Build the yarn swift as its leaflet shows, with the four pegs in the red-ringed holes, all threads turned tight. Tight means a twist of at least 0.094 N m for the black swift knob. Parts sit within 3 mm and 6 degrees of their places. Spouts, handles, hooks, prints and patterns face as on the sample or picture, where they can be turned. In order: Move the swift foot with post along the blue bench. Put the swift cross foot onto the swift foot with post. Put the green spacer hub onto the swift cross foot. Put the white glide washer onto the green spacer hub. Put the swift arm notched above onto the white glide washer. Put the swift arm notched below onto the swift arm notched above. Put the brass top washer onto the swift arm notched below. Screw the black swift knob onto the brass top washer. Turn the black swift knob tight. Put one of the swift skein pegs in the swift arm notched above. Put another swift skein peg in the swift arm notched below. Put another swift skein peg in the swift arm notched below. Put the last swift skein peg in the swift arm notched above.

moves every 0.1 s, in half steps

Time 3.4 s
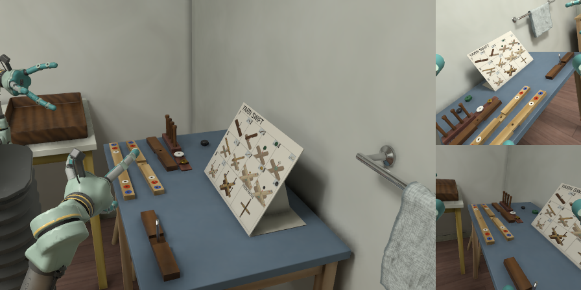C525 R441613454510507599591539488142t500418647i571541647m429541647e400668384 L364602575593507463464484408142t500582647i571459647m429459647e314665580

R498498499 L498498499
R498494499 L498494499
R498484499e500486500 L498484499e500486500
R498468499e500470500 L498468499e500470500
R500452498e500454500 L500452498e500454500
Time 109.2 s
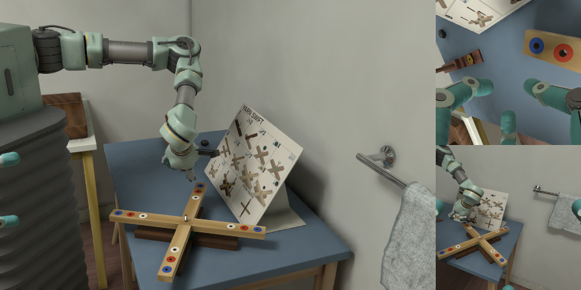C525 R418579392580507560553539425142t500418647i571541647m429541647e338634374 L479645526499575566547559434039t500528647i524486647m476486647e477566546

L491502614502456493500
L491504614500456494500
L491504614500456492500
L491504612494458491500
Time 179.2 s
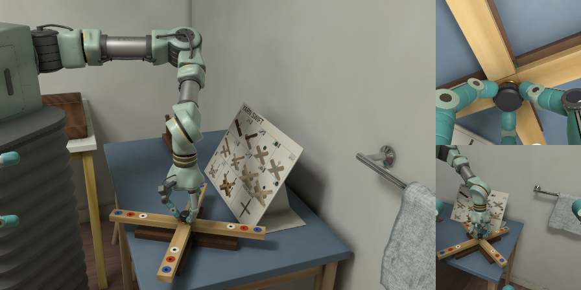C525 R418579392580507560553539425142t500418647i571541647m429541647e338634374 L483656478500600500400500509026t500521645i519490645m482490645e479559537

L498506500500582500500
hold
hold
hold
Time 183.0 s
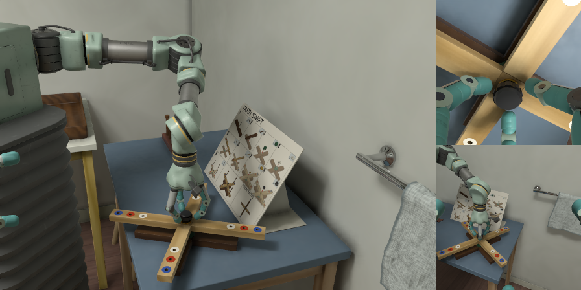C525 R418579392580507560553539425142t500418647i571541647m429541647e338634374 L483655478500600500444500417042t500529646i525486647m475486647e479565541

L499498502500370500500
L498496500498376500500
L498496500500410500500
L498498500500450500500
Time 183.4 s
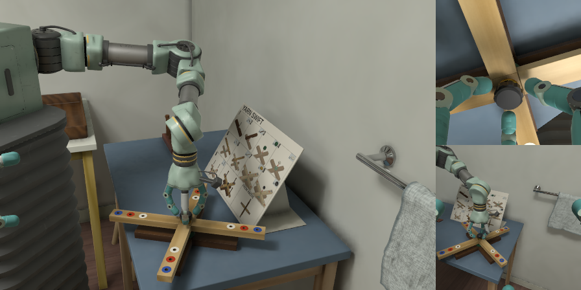C525 R418579392580507560553539425142t500418647i571541647m429541647e338634374 L483655478500600500509500400042t500529646i525486647m475486647e478569543

hold
Lt500496500i496502500m504502500
Lt500489500i490505500m510505500
Lt500495498i492504497m508504497
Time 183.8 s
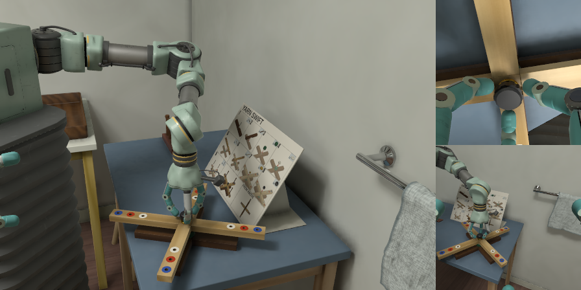C525 R418579392580507560553539425142t500418647i571541647m429541647e338634374 L483655478500600500518500402034t500524647i522488647m478488647e478569543

Lt500499500i497501500m503501500
Lt500494498i493504497m507504497
Lt500485495i483510492m516510492
Lt500478490i474515484m525515484
Lt500478489i473516483m526515483
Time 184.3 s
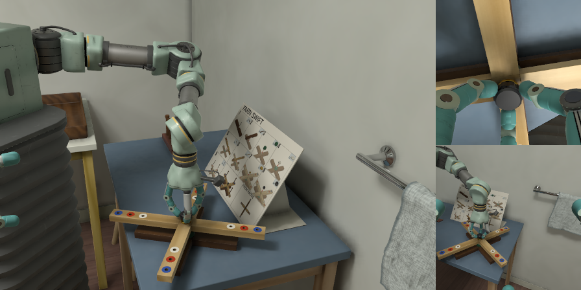C525 R418579392580507560553539425142t500418647i571541647m429541647e338634374 L483655478500600500517500401027t500521646i519489646m482490646e478569543

hold
Lm525515484
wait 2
L499502502
L499508502500506500500
L499510502500544500500
L499508502500580500500
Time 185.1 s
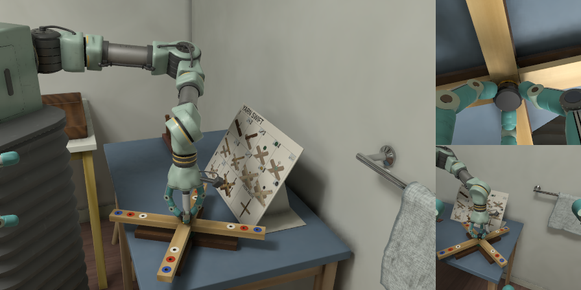C525 R418579392580507560553539425142t500418647i571541647m429541647e338634374 L483656478500600500506500400026t500521646i517488646m481491646e478569543

L499508502500576500500
L499508502500548500500i477519484m527513484
hold
hold
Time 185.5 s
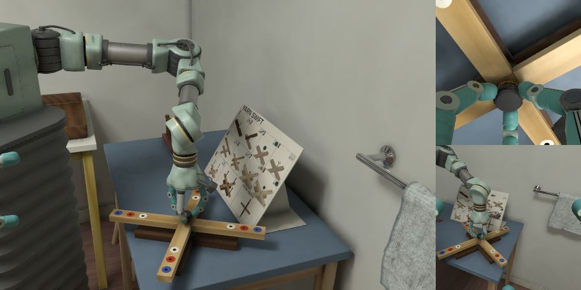C525 R418579392580507560553539425142t500418647i571541647m429541647e339634374 L483656478500600500479500402026t500521646i516487646m480492646e478567542

Li478520484m528511484
hold
L497504503500494500500
L497502503500482500500i479521484
L497500503500476500500t500489496i488511494m515506494
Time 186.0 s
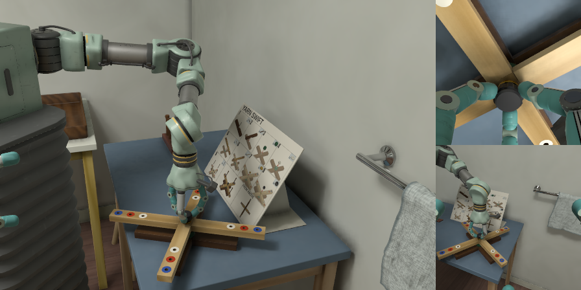C525 R418579392580507560553539425142t500418647i571541647m429541647e339634374 L483656478500600500482500402026t500521646i517488646m481491646e478568542

Lt500499500i499500500m500501500
Lt500501500i500498500m498500500
Lt500502500i501498500m497500500
Lt500503499i502498499m497500499
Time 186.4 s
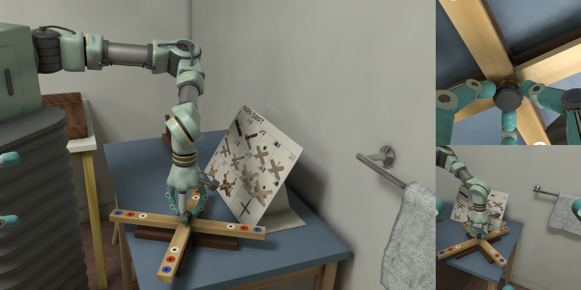C525 R418579392580507560553539425142t500418647i571541647m429541647e339634374 L483656478500600500489500401031t500523646i519487646m479489646e478568542

Lt500505500i504497500m495498500
Lt500505500i505498500m496497500
Li504500501
L498496500m499498500
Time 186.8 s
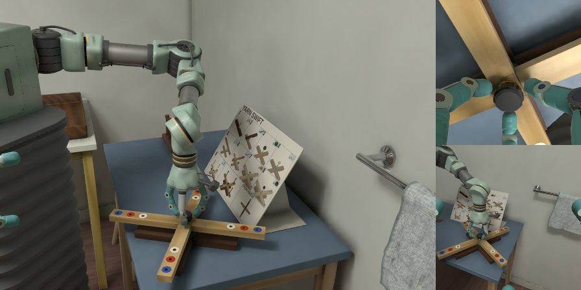C525 R418579392580507560553539425142t500418647i571541647m429541647e338634374 L483656478500600500489500401042t500529646i524485647m475487646e478568543

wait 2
L500496500
L500494502t500497501i496503500m503501501
Lt500489501i490506500m510505501
Lt500489500i495503499m510505500
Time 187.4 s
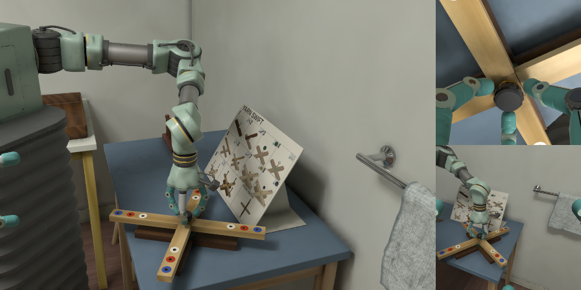C525 R418579392580507560553539425142t500418647i571541647m429541647e338634374 L483655478500600500489500401035t500525647i521488647m477487647e478568543

Lt500494499i494503499m506503499
Lt500494497i493504497m506504497
Lt500487494i483510492m515509492
Lt500482492i479513488m520512488
L499504502
L498508500500506500500t500482492m520512489
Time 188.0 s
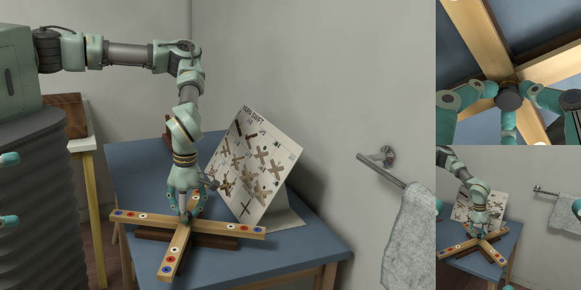C525 R418579392580507560553539425142t500418647i571541647m429541647e338634374 L483656478500600500489500401027t500522647i518489647m481489647e478568543

L498510500502544500500t500482491m520512488
L499508502502580500500t500480490i478514486m523513486
L499508502502578500500t500478489i476517484m526514484
Lt500478489i477520484m529512483
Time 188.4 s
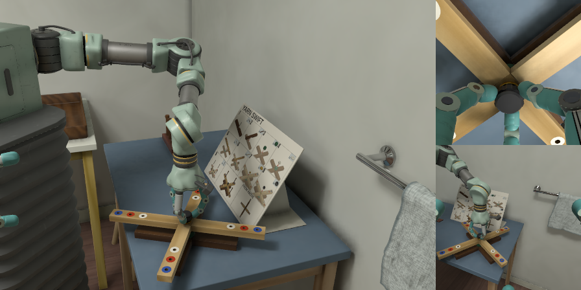C525 R418579392580507560553539425142t500418647i571541647m429541647e338634374 L484656478501600500460500408027t500521646i514486645m477493646e478567541

Li480521485m532509483
Li483523485m534506483
Lm534505483
hold
